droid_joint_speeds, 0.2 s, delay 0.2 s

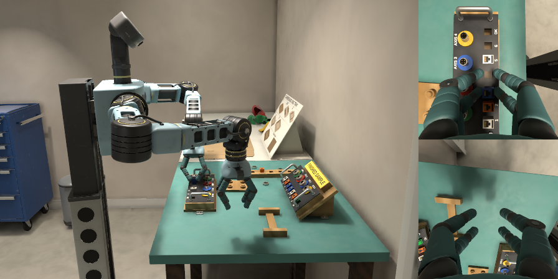R joints 104 93 -109 122 87 -86 -145, 364 -390 111, 0 0 -100, -99 11 0, 38, tips 18 -27 131, 19 27 131, -19 26 131, -19 -26 131. L joints 88 28 -106 125 -100 52 -94, 289 -47 66, -9 -41 -91, -98 21 0, 15, tips 19 16 132, 19 -15 131, -19 -17 131, -19 17 131. Torso joints 722. Base. Camera 115 -1324 561, 18 95 -26, 98 -19 -3

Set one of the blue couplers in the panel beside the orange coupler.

[0.00, 0.00, 0.00, 0.00, 0.00, 0.00, 0.00, 0.66, 0.000, 0.000, 0.000, 0.000, 0.000, 0.000, 0.000, 0.000, 0.000, 0.000, 0.000, 0.000, 0.00, 0.00, 0.00, 0.00, 0.00, 0.00, 0.00, 0.87, 0.000, 0.000, 0.000, 0.000, 0.000, 0.000, 0.000, 0.005, 0.000, 0.000, 0.000, 0.000, 0.000, 0.000, 0.000, 0.00]
